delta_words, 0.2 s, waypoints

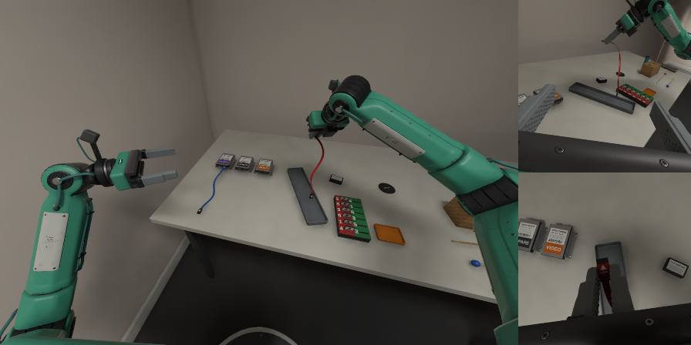R 199 297 558, -9 81 59, 99 1 14, 13. L -240 282 377, 92 7 40, 40 -4 -92, 110. Camera 567, 0 65 76, 100 0 0

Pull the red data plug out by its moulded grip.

R close 13 L right 0 tipaway 0
